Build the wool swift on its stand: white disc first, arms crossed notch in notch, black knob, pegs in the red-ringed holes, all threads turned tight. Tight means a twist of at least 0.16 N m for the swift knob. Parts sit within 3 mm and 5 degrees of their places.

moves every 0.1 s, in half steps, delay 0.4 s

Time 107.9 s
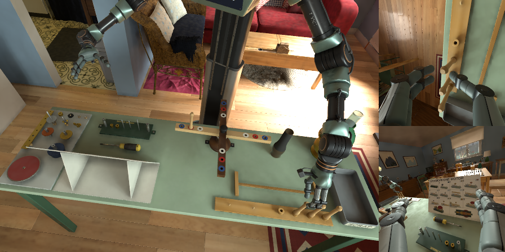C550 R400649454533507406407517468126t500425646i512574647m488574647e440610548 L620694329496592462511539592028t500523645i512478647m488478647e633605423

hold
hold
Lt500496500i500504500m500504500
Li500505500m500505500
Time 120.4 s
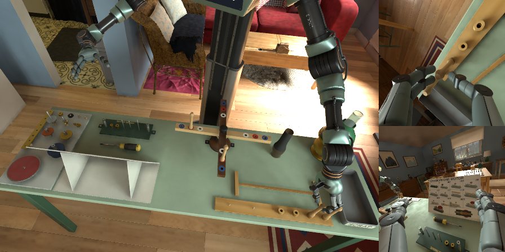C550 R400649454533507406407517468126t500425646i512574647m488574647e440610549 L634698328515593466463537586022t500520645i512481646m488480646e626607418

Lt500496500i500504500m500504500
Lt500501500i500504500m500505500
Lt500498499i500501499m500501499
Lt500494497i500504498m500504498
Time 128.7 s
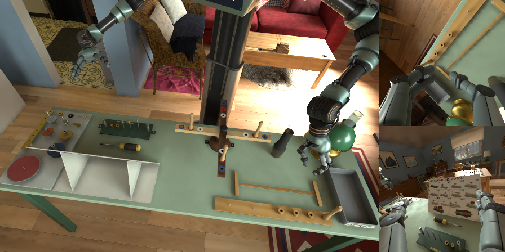C550 R400649454533507406407517468126t500425646i512574647m488574647e440610548 L622671349518593468456536582029t500523645i512478646m488478646e653575422

L579544442498508500500
L560550459500506500500
L535550476500506498500
L515538491
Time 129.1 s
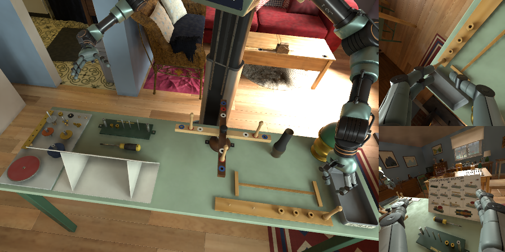C550 R401649454533507406407517468126t500425646i512574647m488574647e440610548 L638676334516593468459536584029t500523645i512478646m488478646e649585422

L506522500
L502508504
hold
hold
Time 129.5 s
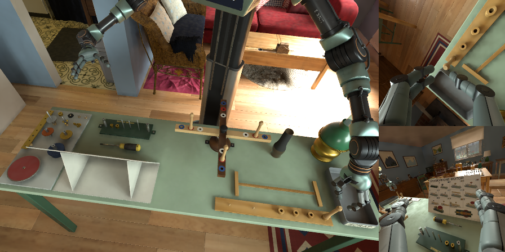C550 R401649454533507406407517468126t500425646i512574647m488574647e440610548 L649687326514593467463536586029t500523645i512478646m488478646e637597417

hold
hold
L500510500
L500526500
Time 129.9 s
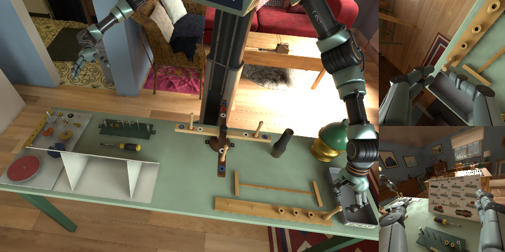C550 R400649454533507406407517468126t500425646i512574647m488574647e440610549 L649689326515593467463536586029t500523645i512478646m488478646e634599416

L500536502
L500536502
L502528502
L502520502
hold
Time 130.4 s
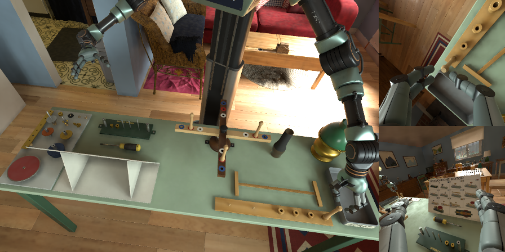C550 R400649454533507406407517468126t500425646i512574647m488574647e440610548 L649691326515593467463536586029t500523645i512478646m488478646e632600415

L500502502
hold
hold
Lt500496500i500504500m500504500
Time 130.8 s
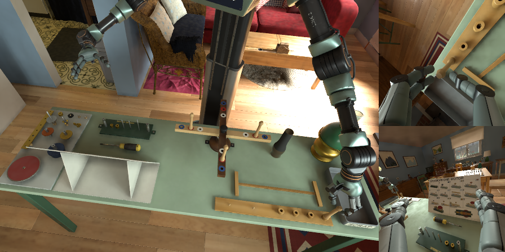C550 R400649454533507406407517468126t500425646i512574647m488574647e440610548 L649698326515593467463536586029t500523645i512478646m488478646e626603412

hold
Lm500504500
Lt500496500i500504500m500504500
Li500504500m500504500
Lt500496500m500504500
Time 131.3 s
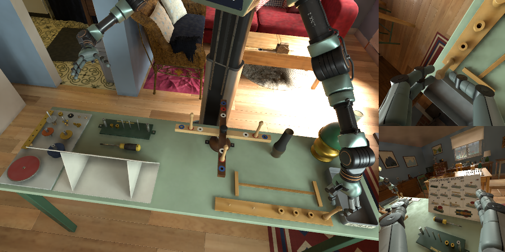C550 R400649454533507406407517468126t500425646i512574647m488574647e440610549 L649698326515593467463536586025t500522645i512479646m488479646e625603411

Lt500496500i500504500m500504500
Li500504500m500504500
Lt500496500m500504500
Lt500499500i500501500m500501500
Lt500495498i500503499m500503499
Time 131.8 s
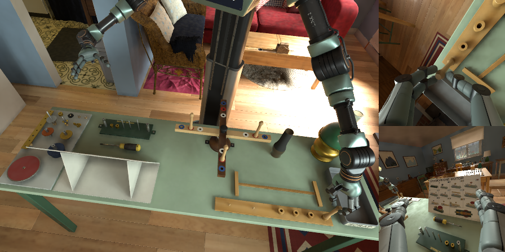C550 R400649454533507406407517468126t500425646i512574647m488574647e440610549 L649698326515593467463536586015t500517645i512484646m488485646e625603411

Lt500492496i500506497m500506497
L500494502t500490496i500507497m500507497
L500482502i500508497m500508497
L500470504500502500500
L498460506500508500500
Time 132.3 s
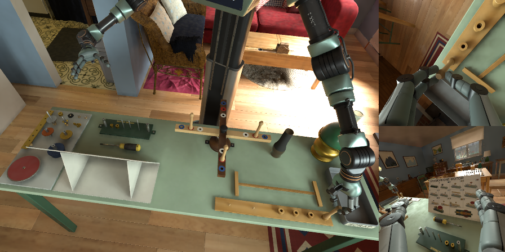C550 R400649454533507406407517468126t500425646i512574647m488574647e440610549 L649698326515593467463536586010t500514645i512486646m488487647e625603412

L489458509500518500500
L473462517500528502500
L455470526500536502500
L442474531500538500500
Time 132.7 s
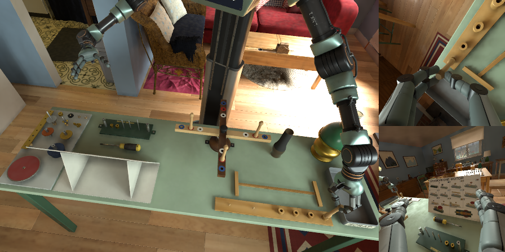C550 R400649454533507406407517468126t500425646i512574647m488574647e440610548 L649694326515593467464536586008t500513645i512487646m488488646e628602414

L432474538500540500500
L428476542500540502500
L425478548500540502500
L425478550500540500500
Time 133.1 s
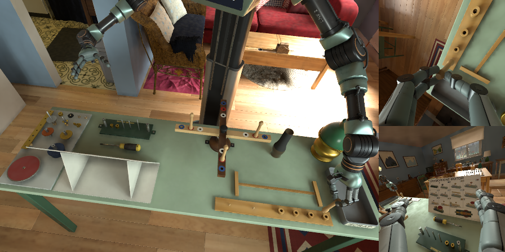C550 R401649454533507406407517468126t500425646i512574647m488574647e440610549 L642687329507593464482536591008t500513645i512488646m488488646e639597420

L425478552500540500500
L425480556500540502500
L427482558502538502500
L424480562502540500500
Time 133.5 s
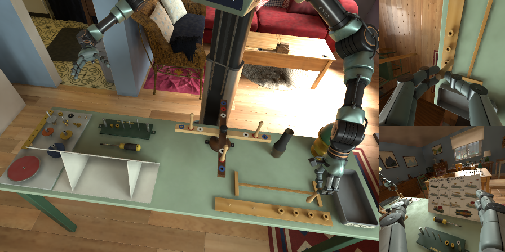C550 R400649454533507406407517468126t500425646i512574647m488574647e440610548 L627683338497593463508537593008t500513645i512488646m488488646e647590425

L426480564500540500500
L430482568500540502500
L434482570502538502500
L434482572502538500500
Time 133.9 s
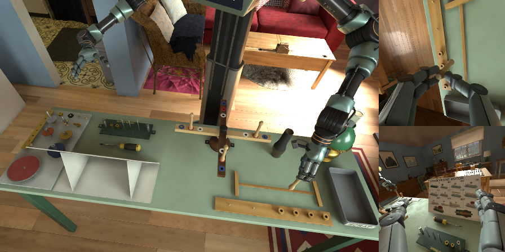C550 R400649454533507406407517468126t500425646i512574647m488574647e440610548 L611679349487593466534536587008t500513645i512488646m488488646e652582427

L436482575500540500500
L438484577500540500500
L444484579500538500500
L445484581502538502500
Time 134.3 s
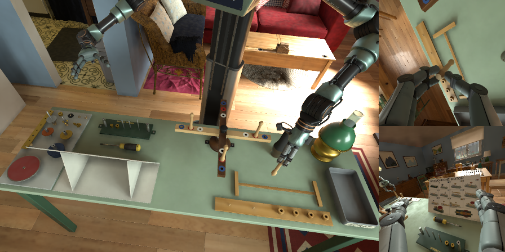C550 R400649454533507406407517468126t500425646i512574647m488574647e440610548 L596676363478593471556536574008t500513645i512488646m488488646e655576426

L449486583502540502500
L451486585500540500500
L453486588500540500500
L457486586500538500500
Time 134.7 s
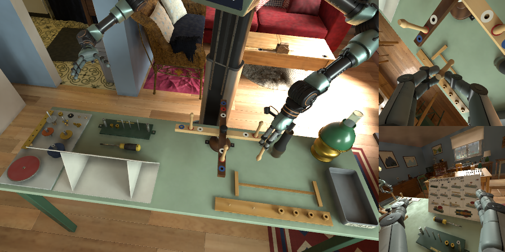C550 R400649454533507406407517468126t500425646i512574647m488574647e440610548 L583673379471593478575536556008t500513645i512488646m488488646e656574427

L461488590502540500500
L463488590502540500500
L467490590500540500500
L469490590500540500500
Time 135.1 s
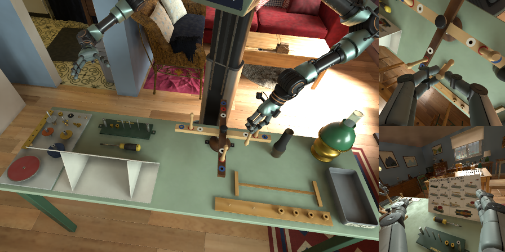C550 R400649454533507406407517468126t500425646i512574647m488574647e440610548 L574671394467593486586536536008t500513645i512488646m488488646e657579433

L473492591500540500500
L475494593502540500500
L479494589502538500500
L479496587500538500500
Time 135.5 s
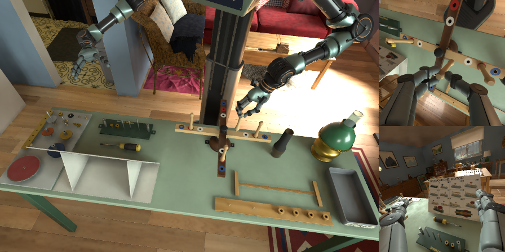C550 R400649454533507406407517468126t500425646i512574647m488574647e440610548 L565668414464593497593536507008t500513645i512488646m488488646e655590449

L483498583500540500500
L486500579500540500500
L490504574502542500500
L493508560502540500500
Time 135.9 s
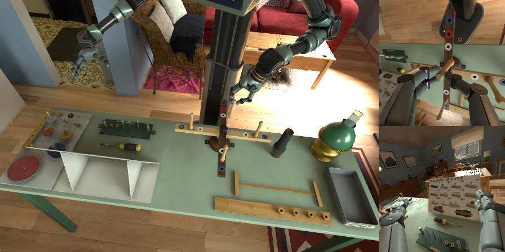C550 R400649454533507406407517468126t500425646i512574647m488574647e440610548 L560667433465593507591536482008t500513645i512488646m488488646e645601474

L496514544500536500500
L499524524500524500500
L500528508500514500500
L502524500
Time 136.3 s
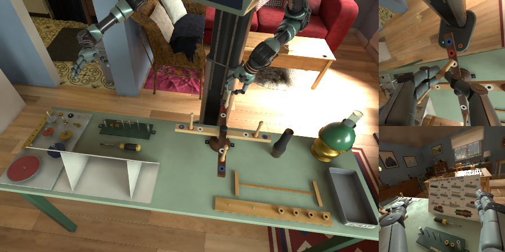C550 R400649454533507406407517468126t500425646i512574647m488574647e440610548 L557667449468593517583536457008t500513645i512488646m488488646e625604500

L504516498
hold
L502500500t500491496i500506498
hold
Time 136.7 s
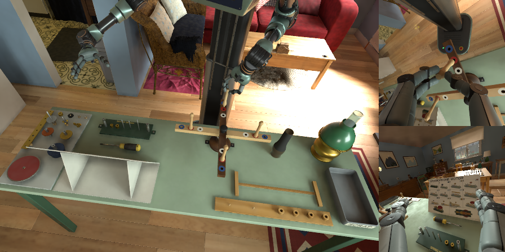C550 R400649454533507406407517468126t500425646i512574647m488574647e440610548 L556672454471593522575536444008t500513645i512488646m488488646e614604508

hold
hold
hold
hold
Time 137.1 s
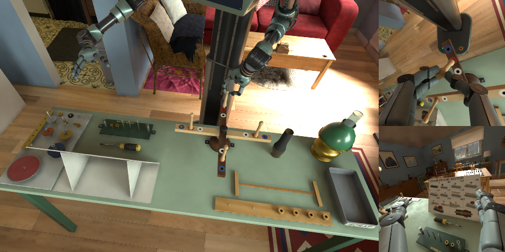C550 R400649454533507406407517468126t500425646i512574647m488574647e440610548 L556674454471593522575536444008t500513645i512487646m488488646e614605507

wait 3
L504502496502500504500
L504504496
L504508496
L502510498502500502500
L502510500
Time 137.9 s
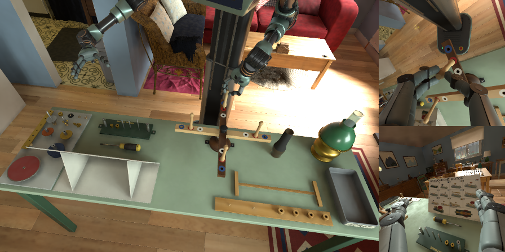C550 R400649454533507406407517468126t500425646i512574647m488574647e440610548 L556674454471593522575536445008t500513645i512487646m488488646e614605508

L502508500
L502506500
L502506498
L502508498
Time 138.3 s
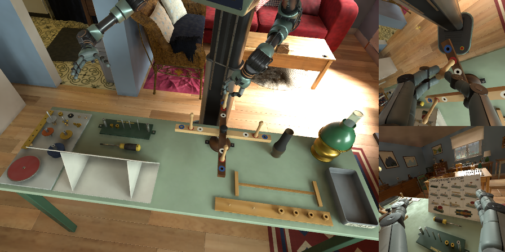C550 R400649454533507406407517468126t500425646i512574647m488574647e440610548 L557675453469592523574538445008t500513645i512487646m488488646e618605505

L502510500
L502512500
L502512500
L502510500
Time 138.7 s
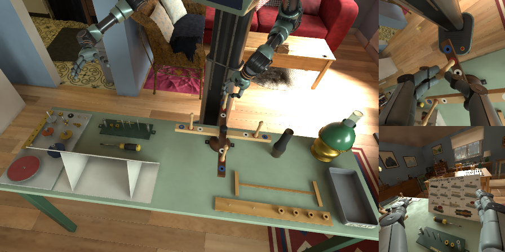C550 R400649454533507406407517468126t500425646i512574647m488574647e440610548 L557677453469592523574539445008t500513645i512487646m488488646e618606504

L502506500
L502504500
hold
hold
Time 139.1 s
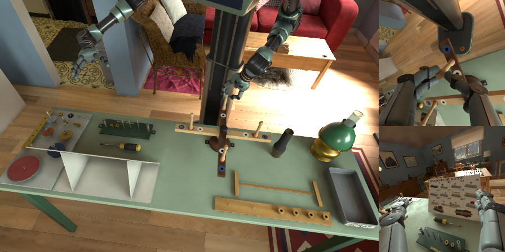C550 R400649454533507406407517468126t500425646i512574647m488574647e440610548 L557679453469592523574539445008t500513645i512487646m488488646e618606503

hold
L502498500t500495498i500503499m500504498
Lt500499500i500501500m500501500
L502496500t500502500i500498500m500499500
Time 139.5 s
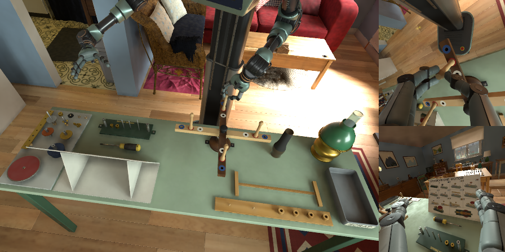C550 R400649454533507406407517468126t500425646i512574647m488574647e440610548 L557680453469592523574539445008t500513645i512487646m488488646e618607503

Lt500503500i500497500m500497500
L502492500t500504500i500496500m500496500
L502486500t500507500i500492500m500491500
L502472498t500507500i500494500
L504458494
L505452484i500498500
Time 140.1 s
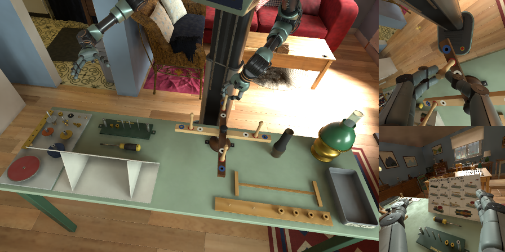C550 R400649454533507406407517468126t500425646i512574647m488574647e440610548 L557680453469592523574539445013t500516645i512485646m488486646e618606504

L508456472
L510464462
L512472461
L510480464
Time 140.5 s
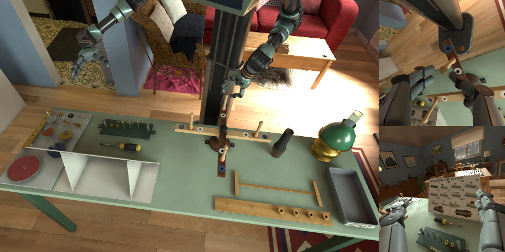C550 R400649454533507406407517468126t500425646i512574647m488574647e440610548 L557673453469592523574538445027t500523645i512479646m488478646e619606504

L505488478
L503494490
hold
hold
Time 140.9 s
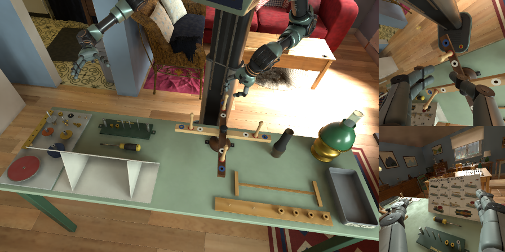C550 R400649454533507406407517468126t500425646i512574647m488574647e440610548 L558666445469592523574538445028t500523645i512478646m488477646e630607491

hold
hold
hold
hold
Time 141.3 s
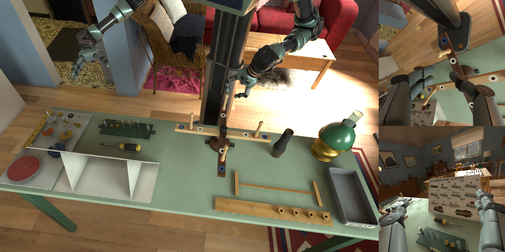C550 R400649454533507406407517468126t500425646i512574647m488574647e440610548 L559665443469592523574539445028t500523645i512478646m488477646e634607484

hold
hold
hold
hold
hold
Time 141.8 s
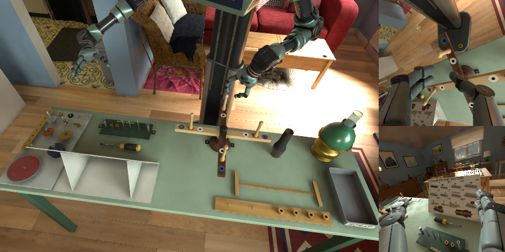C550 R400649454533507406407517468126t500425646i512574647m488574647e440610548 L559665443469592523574539445028t500523645i512478646m488477646e634607485

hold
hold
hold
hold
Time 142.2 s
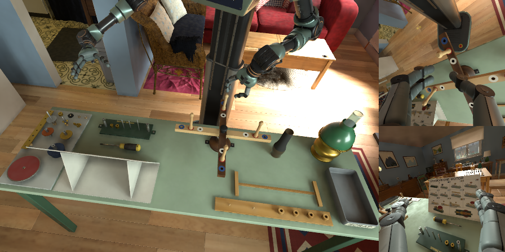C550 R400649454533507406407517468126t500425646i512574647m488574647e440610548 L559665443469592523574539445028t500523645i512478646m488477646e634607485

hold
hold
hold
hold
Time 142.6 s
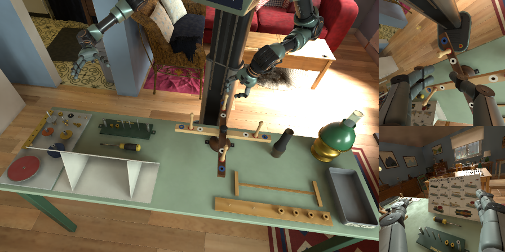C550 R400649454533507406407517468126t500425646i512574647m488574647e440610548 L559665443469592523574539445028t500523645i512478646m488477646e634607485

done
